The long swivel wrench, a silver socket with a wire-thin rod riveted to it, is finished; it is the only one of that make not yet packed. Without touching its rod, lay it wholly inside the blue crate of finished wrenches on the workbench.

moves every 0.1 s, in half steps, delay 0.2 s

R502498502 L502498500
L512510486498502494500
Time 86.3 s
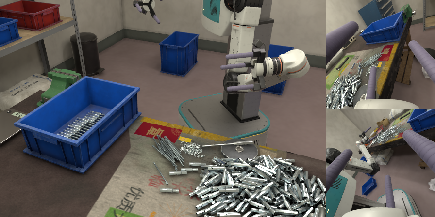C532 R485604650526507404404489473116e496564798 L551621510400507494496523597116e583673587

L526530466494504484500
L540548448490504476500
L546556436488504470460
L548560432488506468460
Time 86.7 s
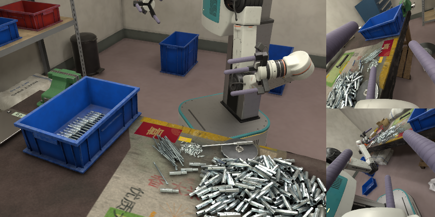C532 R485604650526507404404489473116e496564798 L554626505401515496500526597116e589672584

L550562432488506468460
L552562432486506466460
L552560430486504466460
L550560432488504468463
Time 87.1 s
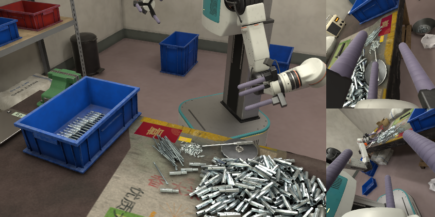C532 R485604650526507404404489473116e496564798 L565640490407538499512533594076e611667575

L548560436488504468500
L542552444488504472500
L536542454490502476500
L524528470494500484500
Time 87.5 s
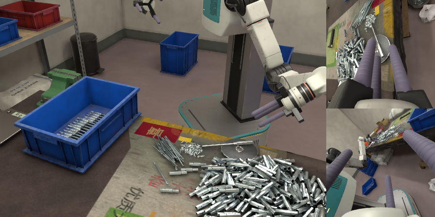C532 R485604650526507404404489473116e496564798 L576653475419558499525537590034e625657566

L510510490
L502500500498500498500
hold
hold
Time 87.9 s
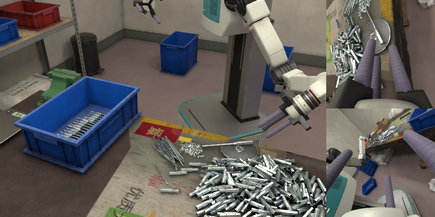C532 R485604650526507404404489473116e496564798 L580658470425566497529537588034e629652563

hold
L502496502
L502494504
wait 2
L498498502
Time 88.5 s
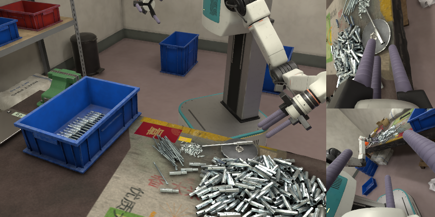C532 R485604650526507404404489473116e496564798 L580658470425566497529538588034e629652563

L482504500
L466512498500502500500
L456518496
L454520496498504500500
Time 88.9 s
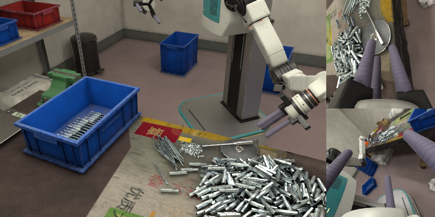C532 R485604650526507404404489473116e496564798 L578659470425566497530538588034e628653563

L460520498
L468522498500502500500
L478524500
L490524500
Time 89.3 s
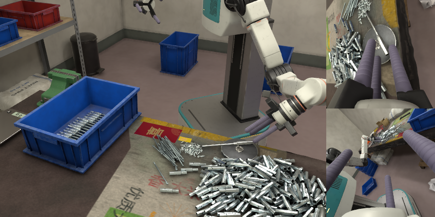C532 R485604650526507404404489473116e496564798 L568663469425566499532538587034e623655561

L496520502
L500516502
L502508502
L502508500500500500500
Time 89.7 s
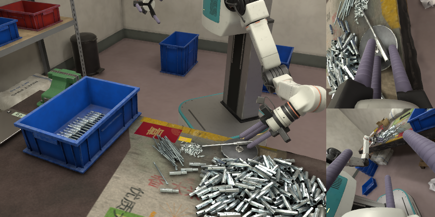C532 R485604650526507404404489473116e496564798 L565669468425566500532538587034e620656562

L502508500500500500467
hold
hold
hold
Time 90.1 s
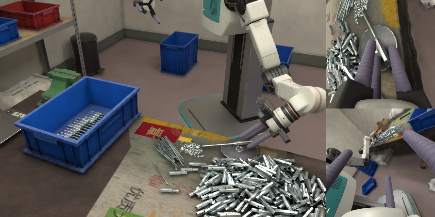C532 R485604650526507404404489473116e496564798 L565669468424565500532538587032e620656562

L500504500
hold
hold
hold
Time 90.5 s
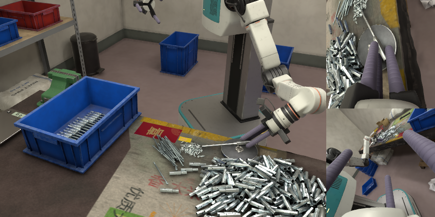C532 R485604650527507404404489473116e496564798 L565670468424565500532538587020e620656562

L500480500
L498454502
L494428502500494500500
L486416504500488500500
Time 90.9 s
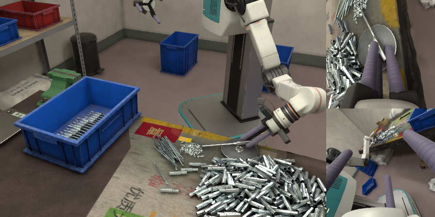C532 R485604650526507404404489473116e496564798 L565669468425566500532538587020e620656562

L464414508500486500500e474502488
L444418512500484498500
L432424514502484498500
L430426514502484500500
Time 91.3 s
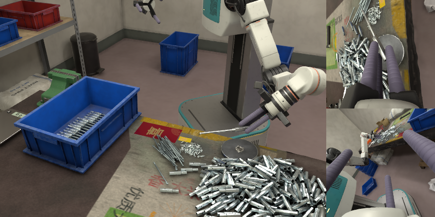C532 R485604650526507404404489473116e496564798 L561652469425566494526537589020e618655559

L426432516500484500500
L420440518500484500500
L414450518500484500500
L410460518500482500500
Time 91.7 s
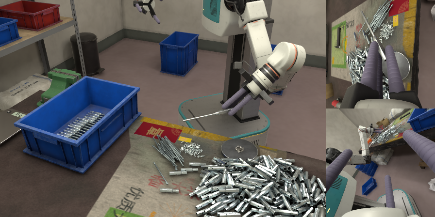C532 R485604650527507404404489473116e496564798 L545637472428568485515536592020e610655555

L408470520500482500500
L406476522500484500500
L404482522500484500500e432504502
L404488520500484500500
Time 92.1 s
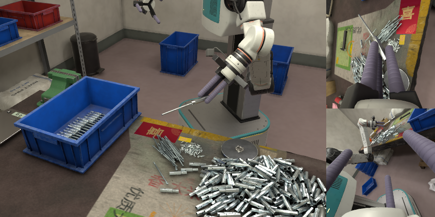C532 R485604650526507404404489473116e496564798 L522628476432569475501535594020e595654552

L404492520500484500500
L408494522500484500500
L428494518498486502500e440502512
L448496512498490502500e414510534
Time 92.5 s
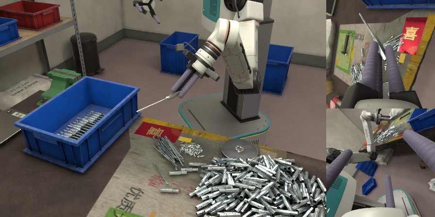C532 R485604650526507404404489473116e496564798 L501626480436570467490534593020e581654552

L456496510500492500500e386508552
L454498510500492500500e384500558
L448498512500492500500e384492564
L438498514500490498500e380480572
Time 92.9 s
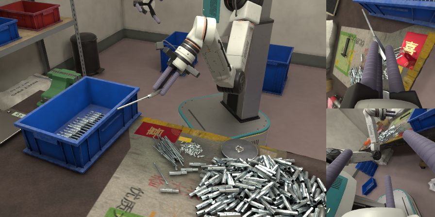C532 R485604650526507404404489473116e496564798 L489625482439570463484535592020e566655558

L428496516500486498500e384470574
L418496518500484498500e390462580
L410496520500482498500e392450586
L406496522500482498500e396438594
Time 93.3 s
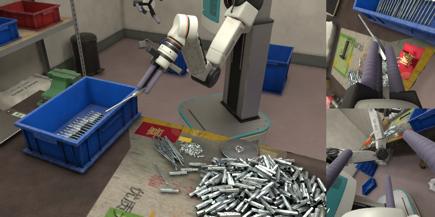C532 R485604650526507404404489473116e496564798 L475625485442570459477534591020e541651573

L404500522500482498500e406428594
L404504520500482498500e420422588
L404506520498482498500e436426574
L404514522498484500500e460446544
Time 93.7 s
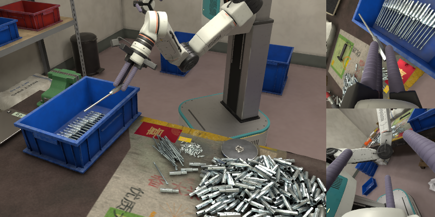C532 R484604650527507404404489473116e496564799 L454625489449572453466533588020e518638592

L406520520500484500500e478464518
L414530516500484500500e480462512
L422534516500484500500e484466506
L436534514500486500500e490474498
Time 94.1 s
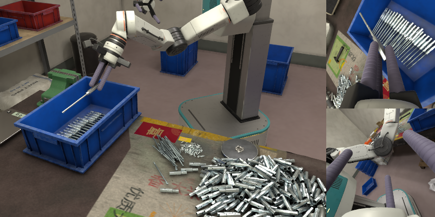C532 R484604650526507404404489473116e496564799 L431628494457573446454534582020e507622603

L454532508500490500500e490474498
L476522504e492482500
L494508502
hold
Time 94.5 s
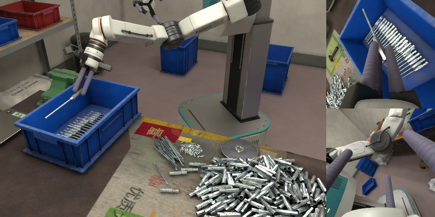C532 R484604650526507404404489473116e496564799 L418634497463573442448535578020e505617603

hold
hold
hold
L504500498
L504502496
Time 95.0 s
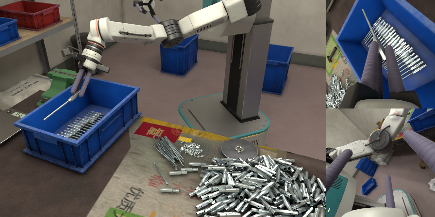C532 R484604650526507404404489473116e496564799 L417636497463573443447534578020e504617604

hold
hold
hold
hold
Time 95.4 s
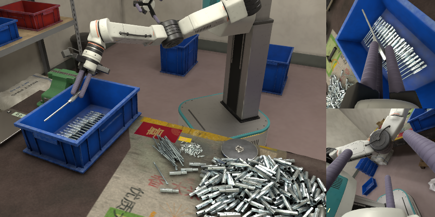C532 R484604650526507404404489473116e496564799 L417636497463573443447534578020e505617603

hold
L500524502
L498554502
L498572502
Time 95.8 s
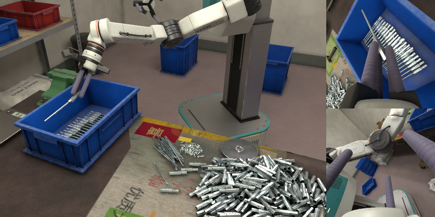C532 R484604650527507404404489473116e496564799 L417636497463573442447534578020e505617603

L498574502
L500570502
L502562500e514526490
L504554500
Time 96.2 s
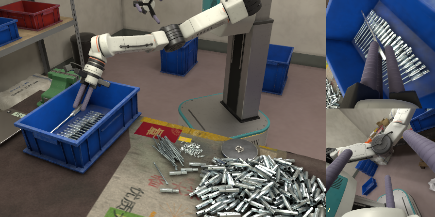C532 R484604650526507404404489473116e496564799 L416653497463573443447534578020e507622604

L504542498
L502528500
L502520500
L502510500
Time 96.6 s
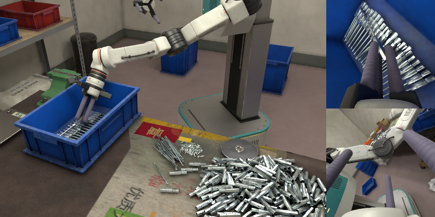C532 R484604650526507404404489473116e496564799 L416664497463573442447534578020e509627603

hold
hold
hold
hold
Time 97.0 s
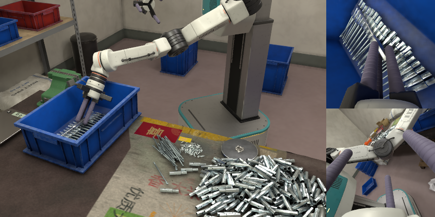C532 R484604650526507404404489473116e496564799 L416666498463573442447534578020e510628603

hold
hold
hold
hold
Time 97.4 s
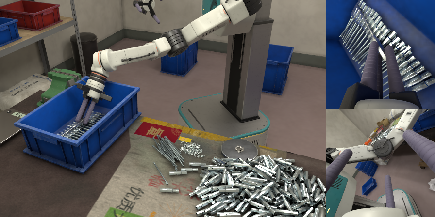C532 R484604650526507404404489473116e496564799 L416666498463573442447534578020e510628603

L502496500500500500510
L502496500500500500509
hold
hold
hold
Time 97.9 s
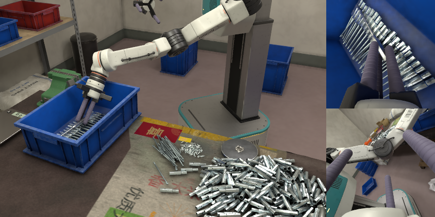C532 R484604650527507404404489473116e496564799 L416666498463573442447534578020e510628603

hold
L504484500
L504456502
L506428506500500500540
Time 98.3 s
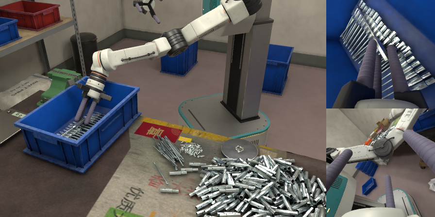C532 R484604650527507404404489473116e496564799 L416666498463573442447534578029e510628603

L510412514500500500540e488478512
L516404522500500500540e488480518
L522404528502500500540
L526406536502500500540e492486524
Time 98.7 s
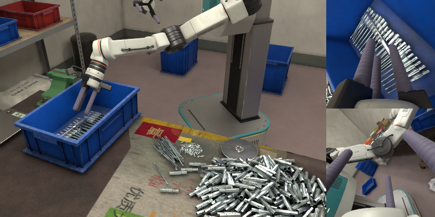C532 R484604650527507404404489473116e496564799 L418649500463573442447535578062e507623608

L528410540500498500531e502504512
L528424540e506512504
L526434536e504510498
L520456524e502506498
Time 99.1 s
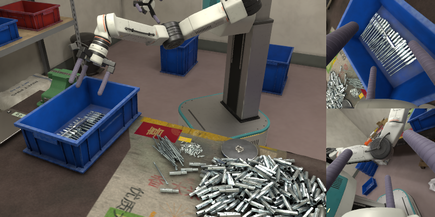C532 R484604650527507404404489473116e496564799 L423629508462572442447534577116e507623613

L510480508
L502496500
hold
hold
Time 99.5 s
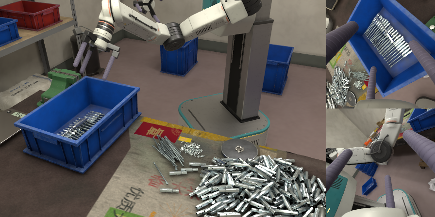C532 R484604650527507404404489473116e496564799 L426622513463573442447534577116e507624613

hold
hold
hold
hold
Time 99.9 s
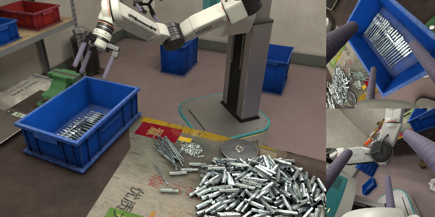C532 R484604650526507404404489473116e496564799 L426622512463573442447534577116e507623613

hold
hold
hold
hold
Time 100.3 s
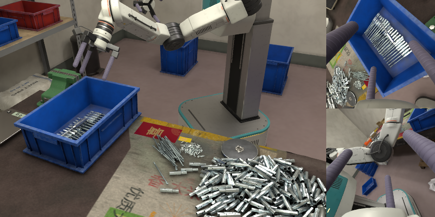C532 R484604650526507404404489473116e496564799 L426622512463573442447534577116e507623613

done
